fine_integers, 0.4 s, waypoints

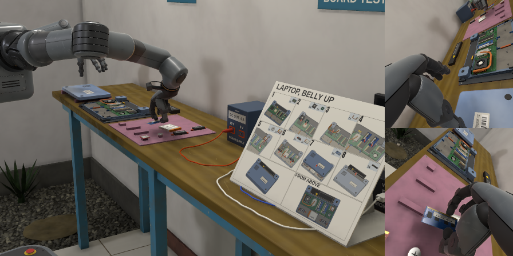R 482 -346 39, 2 0 -100, 28 96 1, 11, tips 17 26 108, 26 65 109, 6 44 66, -13 41 59. L 590 319 124, 11 -24 -97, -38 89 -26, 96, tips 17 13 122, 29 -106 123, 6 -107 125, -18 -107 121. Base. Camera -518 -1682 490, 63 73 -27, 76 -65 0
48177,-34619,3919,4438,30924,93,1147,1683,2636,10763,2558,6476,10900,560,4391,6602,-1335,4111,5902,58976,31918,12379,-6152,29919,-3959,9600,1694,1267,12195,2906,-10599,12348,560,-10692,12459,-1799,-10700,12100,0,0,0

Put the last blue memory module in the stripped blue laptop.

49681,-27442,6586,4797,31018,463,0,1737,2919,10628,2557,6106,10753,560,4441,6567,-1333,4191,5816,58993,31932,12372,-6182,29908,-3964,9600,1694,1267,12195,2906,-10599,12348,560,-10692,12459,-1799,-10700,12100,1,0,1
